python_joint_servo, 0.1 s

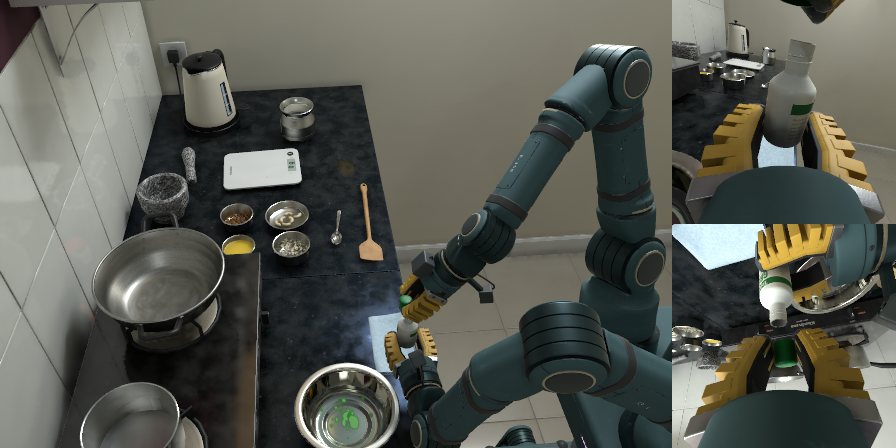R joints -20 10 4 129 -69 35 80, 490 -95 237, 58 -3 -82, 8 100 1, 22. L joints -18 52 -15 117 102 78 13, 491 -94 135, 9 -100 0, -100 -9 0, 35. Torso joints 145. Camera 660 602 1073, -4 -74 -67, -100 7 -2
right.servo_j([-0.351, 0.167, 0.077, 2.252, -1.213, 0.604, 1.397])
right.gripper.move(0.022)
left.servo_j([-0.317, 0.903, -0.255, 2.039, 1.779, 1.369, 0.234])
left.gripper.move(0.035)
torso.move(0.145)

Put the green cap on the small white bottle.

right.servo_j([-0.359, 0.166, 0.076, 2.283, -1.244, 0.602, 1.427])
right.gripper.move(0.016)
left.gripper.move(0.003)
